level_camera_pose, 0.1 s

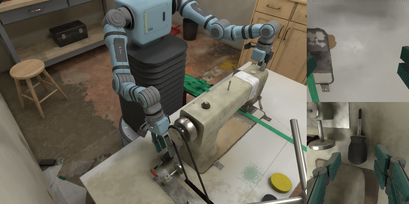R 28 699 477, 25 93 -29, -60 38 70, 54. L 479 638 867, 0 100 0, 76 0 65, 120. Camera 1509, -2 68 73, 100 3 0
R507675369525593471440538570054 L620659467500600500576500565120

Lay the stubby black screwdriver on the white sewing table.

R508678368525592470441539570044
